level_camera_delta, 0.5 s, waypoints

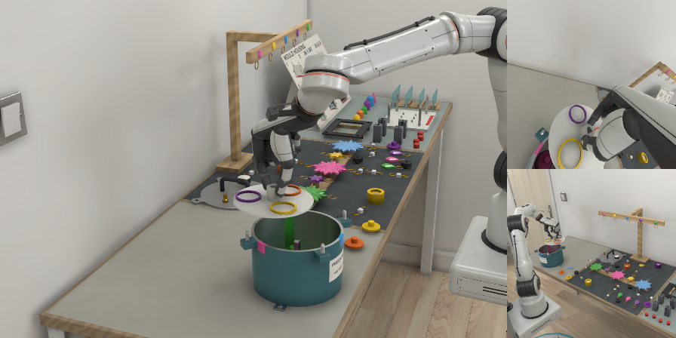R 28 571 1325, -2 100 0, -56 -1 83, 11, tips 21 44 176, 23 89 177, 9 63 89, -14 60 80, -31 60 72. Base. Camera 790, -1 37 93, 100 3 0

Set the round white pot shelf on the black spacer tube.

R547542468501524498489t502521494i502479493m500500501r500500500l501500500 B500500500
